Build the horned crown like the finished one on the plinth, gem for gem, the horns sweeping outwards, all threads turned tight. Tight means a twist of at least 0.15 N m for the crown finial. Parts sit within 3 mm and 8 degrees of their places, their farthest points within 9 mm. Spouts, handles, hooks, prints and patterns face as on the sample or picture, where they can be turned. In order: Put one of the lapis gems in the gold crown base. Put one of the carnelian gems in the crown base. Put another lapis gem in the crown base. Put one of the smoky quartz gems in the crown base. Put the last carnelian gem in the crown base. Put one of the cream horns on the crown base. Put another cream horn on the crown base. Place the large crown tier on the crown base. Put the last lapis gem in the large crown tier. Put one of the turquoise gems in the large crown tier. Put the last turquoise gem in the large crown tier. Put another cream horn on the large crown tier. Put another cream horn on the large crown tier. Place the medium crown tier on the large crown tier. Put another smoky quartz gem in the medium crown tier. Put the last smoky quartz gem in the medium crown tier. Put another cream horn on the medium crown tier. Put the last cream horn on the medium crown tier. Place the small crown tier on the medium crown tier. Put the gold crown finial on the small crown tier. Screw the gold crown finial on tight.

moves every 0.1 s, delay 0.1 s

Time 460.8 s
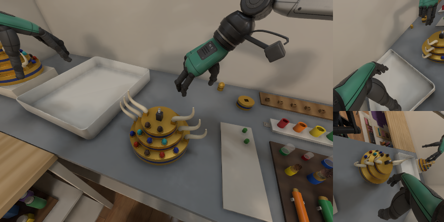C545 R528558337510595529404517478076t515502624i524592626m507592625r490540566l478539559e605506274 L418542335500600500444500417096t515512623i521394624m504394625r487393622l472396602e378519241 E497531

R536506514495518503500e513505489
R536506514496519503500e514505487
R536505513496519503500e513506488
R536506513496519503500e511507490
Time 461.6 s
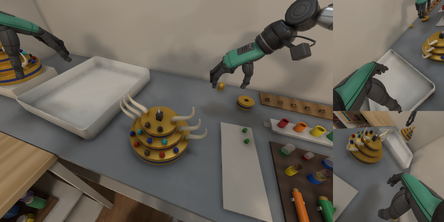C545 R557563348510599511404507528076t515502624i524592626m507592625r490540566l478539559e614511265 L418542335500600500444500417096t515512623i521394624m504394625r487393622l472396602e378519241 E497531

R536508512497519505500
R536509513497518505500
R536511514498518505500e505505494
R536515513498518504500
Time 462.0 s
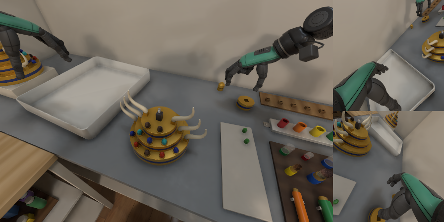C545 R570566353505600505413502549076t515502624i524592626m507592625r490540566l478539559e617514263 L418542335500600500444500417096t515512623i521394624m504394625r487393622l472396602e378519241 E497531

R535519512497518504500
R530529510497516504500
R523534509499512503500
R514532505500507502500
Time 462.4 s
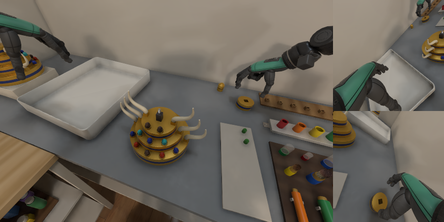C545 R583578358499600500428500570076t515502624i524592626m507592625r490540566l478539559e618519262 L418543336500600500444500417096t515512623i521394624m504394625r487393622l472396602e378519241 E497531

R505524501
R500513499
hold
hold
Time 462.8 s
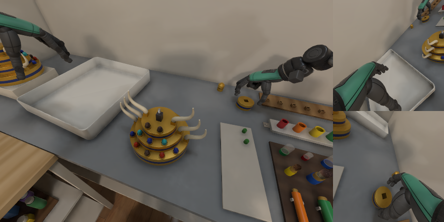C545 R585585359499600500430499571076t515502624i524592626m507592625r490540566l478539559e618521263 L418543336500600500444500417096t515512623i521394624m504394625r487393622l472396602e378519241 E497531

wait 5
R500505500
R500511500499500499500
R500515500
R500513500
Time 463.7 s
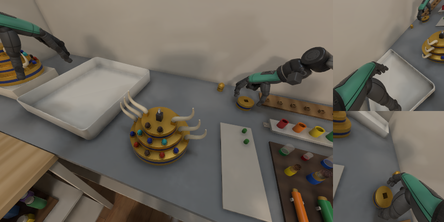C545 R585588359499600500430500571076t515502624i524592626m507592625r490540566l478539559e618522263 L418543336500600500444500417096t515512623i521394624m504394625r487393622l472396602e378519241 E497531

R500508500
hold
hold
Rt500504500i500498500m500497500
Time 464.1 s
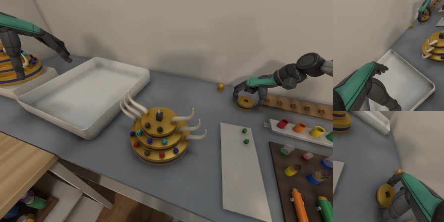C545 R585591359500600500430500571076t515502624i524592626m507592625r490540566l478539559e618523264 L418543336500600500444500417096t515512623i521394624m504394625r487393622l472396602e378519241 E497531

Rt500510500i500492500m500491500
Rt500513500i500489500m500488500
Rt500512500i500489500m500488500
Rt500499500i500489500m500499500
Rt501509500i500498500m500497499
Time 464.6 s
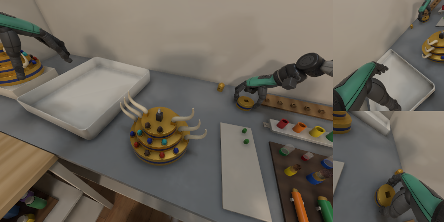C545 R585591359500600500430500571059t515509624i524583626m507583626r490540566l478539559e618523264 L418543336500600500444500417096t515512623i521394624m504394625r487393622l472396602e378519241 E497531

Rt501521498i499495499m500493498r500500497l501500497
Rt502531496i499492499m499489498
Rt502527496i499489499m499488498r500500497
Rt502527495i499486499m500485497r500500497l501501498
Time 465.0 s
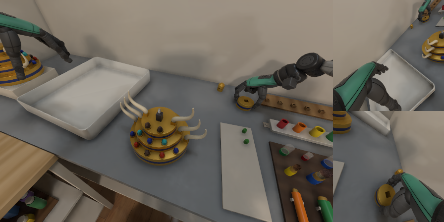C545 R585591359500600500430500571057t515512625i524584625m506583625r490540563l479539557e618523264 L418543336500600500444500417096t515512623i521394624m504394625r487393622l472396602e378519241 E497531

Rl501501498
Rr500500497l500500498
Rr500500497l500500498
hold
R500495500t501527495r500501497l500501498
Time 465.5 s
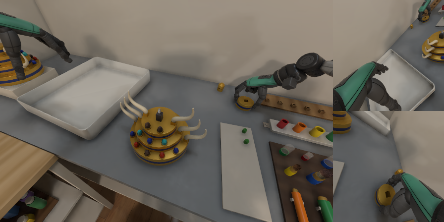C545 R585591359500600500430500571057t515512624i524584625m507583625r490540559l479540553e618523264 L418543336500600500444500417096t515512623i521394624m504394625r487393622l472396602e378519241 E497531

R499486500
R495473498
R489460494501501500500r500501499l500501499
R477457489500503500500
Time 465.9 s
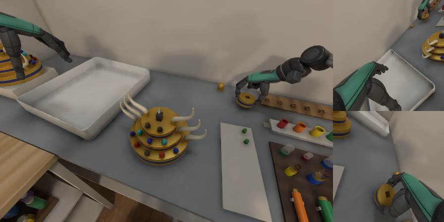C545 R583584358499600500430500571057t515512624i524584625m507583625r490541557l478541552e618522263 L418543336500600500444500417096t515512623i521394624m504394625r487393622l472396602e378519241 E497531

R464463483500504500500
R453473478500504500500r499501499e502487490
R449480476500505500500e501487493
R447482475499505500500e499490498
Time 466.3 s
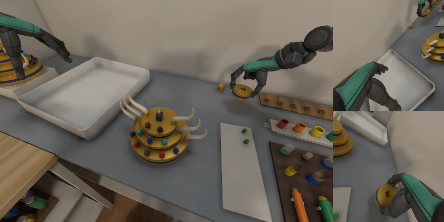C545 R566569350500600500435500576057t515512624i524584625m507583625r490542556l478542551e620516257 L418543336500600500444500417096t515512623i521394624m504394625r487393622l472396602e378519241 E497531

R448483475499505500500e498493501
R448482475500505501500
R447483475500505501500
R447483475499505501500
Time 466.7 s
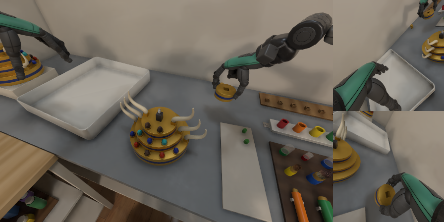C545 R547563340500600500439500579057t515512624i524584625m507583625r490542556l478542551e619513258 L418542336500600500444500417096t515512623i521394624m504394625r487393622l472396602e378519241 E497531

R447482476499505500500e483478515
R448482476500505500500e479473515
R447482476500505501500e476471515
R447482475500505501500
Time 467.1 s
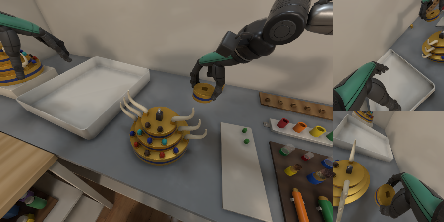C545 R524555329500600499446500584057t515512624i524584625m507583625r490542556l478542551e610501265 L418542335500600500444500417096t515512623i521394624m504394625r487393622l472396602e378519241 E497531

R447483475500505500500
R448486476500505500500
R449491477500505501500e461474515
R459499481500504501500e466480512
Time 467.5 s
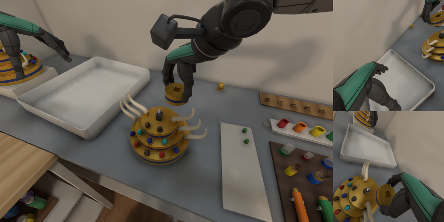C545 R503550319500600499452501587057t515512624i524584625m507583625r490542556l478542551e596491272 L418542336500600500444500417096t515512623i521394624m504394625r487393622l472396602e378519241 E497531

R475509488e477490509
R490512494
R498508498
hold
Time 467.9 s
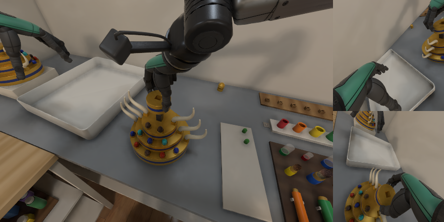C545 R496554315500600499453500588057t515512624i524584625m507583625r490542556l478542551e590488274 L418543336500600500444500417096t515512623i521394624m504394625r487393622l472396602e378519241 E497531

hold
hold
hold
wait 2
R500505499499500500500
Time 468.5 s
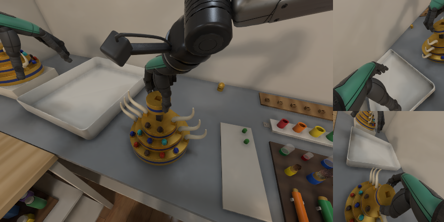C545 R496554315500600499453500588057t515512624i524584625m507583625r490542556l478542551e590489274 L418542336500600500444500417096t515512623i521394624m504394625r487393622l472396602e378519241 E497531

R501511499
R501513499
R501511500
R500510499
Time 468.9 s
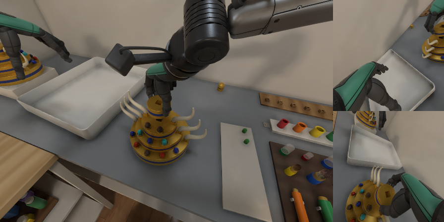C545 R496558315500600498453501588057t515512624i524584625m507583625r490542556l478542551e590490275 L418542336500600500444500417096t515512623i521394624m504394625r487393622l472396602e378519241 E497531

R500509499
R500505500
R500502500
hold
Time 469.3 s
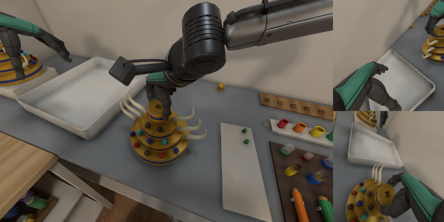C545 R496561315500600498453501588057t515512624i524584625m507583625r490542556l478542551e589491276 L418542336500600500444500417096t515512623i521394624m504394625r487393622l472396602e378519241 E497531

hold
R500505500
R500511500
R500514499e497502503
R500512499e497501502
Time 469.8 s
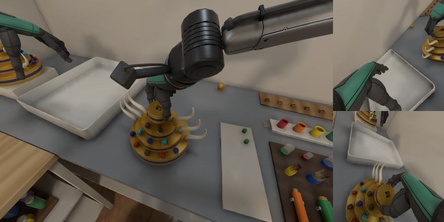C545 R496564315500600498453501588057t515512624i524584625m507583625r490542556l478542551e589492278 L418542336500600500444500417096t515512623i521394624m504394625r487393622l472396602e378519241 E497531

R500507499
hold
hold
hold
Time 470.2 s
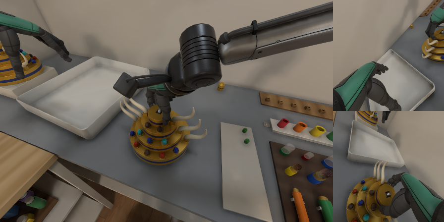C545 R496566315500600498453501588057t515512624i524584625m507583625r490542556l478542551e589492278 L418542335500600500444500417096t515512623i521394624m504394625r487393622l472396602e378519241 E497531

R500499500t501520497i498489499m500489498
Rt500507500i499496500m500496500
R500498500t500499500i500501500m500501500
Rt500499500i500502500
Rt500499500i500502500m500502500
Rt500499500i500502500m500502500
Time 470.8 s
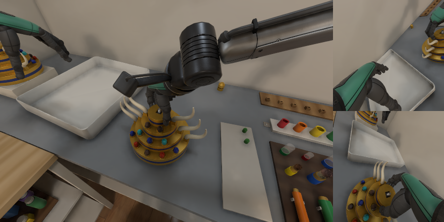C545 R496565315500600498453501588062t515509624i524586625m506585625r490542556l478542551e589492278 L418542335500600500444500417096t515512623i521394624m504394625r487393622l472396602e378519241 E497531

Rt500494500i500505500m500506500r500499501l500499501
Ri500505500r501497503l500500503
Ri500502500m500503500r500498506l501498505
Rl500499503
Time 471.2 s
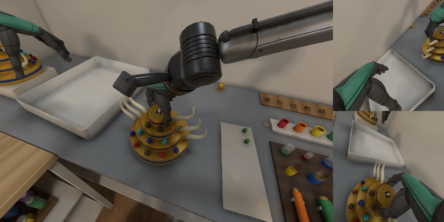C545 R496565315500600498453501588072t515504624i524590626m507591625r490540559l478541554e589492278 L418542335500600500444500417096t515512623i521394624m504394625r487393622l472396602e378519241 E497531

Rm500499500r500500503l501498504
R500495500r500500502
R500486500t500501500r500500502l501499503
R505476504r500500502
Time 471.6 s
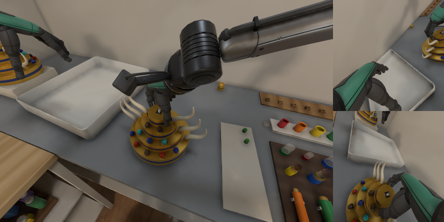C545 R496563315500600498453501588072t515503624i524590625m507590625r490540563l479539558e589491277 L418542335500600500444500417096t515512623i521394624m504394625r487393622l472396602e378519241 E497531

R512469511r500500502l500500502
R523475522500499500500t500505500i500495500m500494500r500500502e518502489
R533491533t500510500i500489500m500489500e522510491
R540507539500499500500t500512500i500488500m500488500e522518495
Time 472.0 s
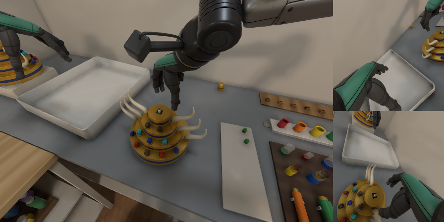C545 R502554321500600499452501588066t515506624i524587626m507587625r490540565l479539560e594491274 L418542336500600500444500417096t515512623i521394624m504394625r487393622l472396602e378519241 E497531

R542514542500499500500t500511500i500489500m500490500e521521497
R543513542t500503500i500495500m500495500e518520497
R542512541501499500500t500502500i500497500m500497500e515519498
R542513540t500499500m500499500e512518499
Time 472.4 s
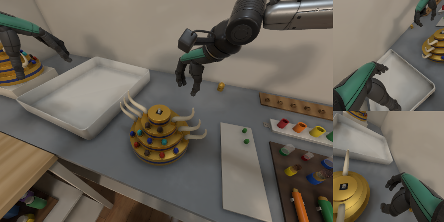C545 R519559338499600498451501587044t515517625i524575626m506575625r490540566l479539560e602499272 L418542336500600500444500417096t515512623i521394624m504394625r487393622l472396602e378519241 E497531

R542512541501499500500t501506499i499496499m500496499r500501499l500500499e508516501
R542513541t500502500i500499500m500499500r500501500l501500500
R542513541501499500500t500504500i500498500m500498500
R542513540t500499500i500502500m500502500r500500501
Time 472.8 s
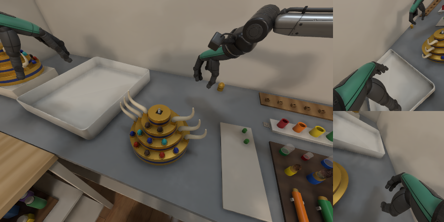C545 R538565358499600499450500587038t515520624i524573625m506573625r490541565l479539560e606508273 L418542336500600500444500417096t515512623i521394624m504394625r487393622l472396602e378519241 E497531

R542513540501499499500i500501500m500501500
R542513540500498499500t500499500
R541515540e487515516
R540518539501499500500
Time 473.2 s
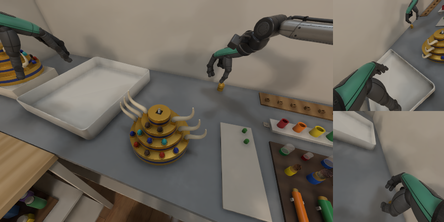C545 R552570372499600499448501586040t515519624i524574625m506574625r490540566l479539560e604513277 L418542336500600500444500417096t515512623i521394624m504394625r487393622l472396602e378519241 E497531

R537521536
R529523527501499500500
R517522516
R507516507
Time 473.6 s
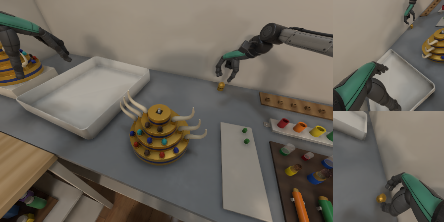C546 R566579386499600499447500585040t515519624i524574625m506574625r490540566l479539560e596523285 L418542335500600500444500417096t515512623i521394624m504394625r487393622l472396602e378519241 E497531

R502508502
hold
hold
hold
hold
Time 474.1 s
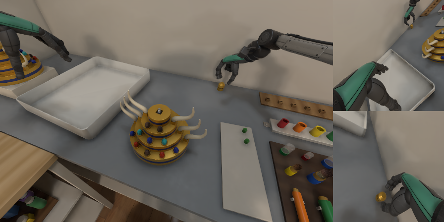C545 R567582387499600500447500585040t515519624i524574625m506574625r490540566l479539560e596524285 L418542335500600500444500417096t515512623i521394624m504394625r487393622l472396602e378519241 E497531

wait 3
R499506500
R499513500
R499517500
R500515500
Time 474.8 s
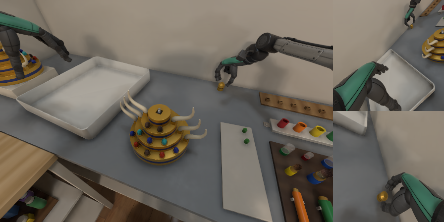C545 R566585387499600500447500585040t515519624i524574625m507574625r490540566l479539560e596526286 L418542335500600500444500417096t515512623i521394624m504394625r487393622l472396602e378519241 E497531

R500514500
R500512500
R500507500
hold
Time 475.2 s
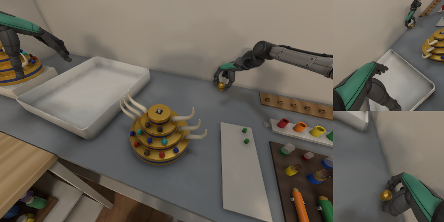C545 R566591387499600500447500585040t515519624i524574625m506574625r490540566l479539560e595529286 L418542335500600500444500417096t515512623i521394624m504394625r487393622l472396602e378519241 E497531

hold
Rt500503500i500497500m500498500
Rt500508500i500492500m500492500
Rt500512500i500488500m500488500
Rt500511500i500489500m500488500
Rt500502499i500499499m500500499
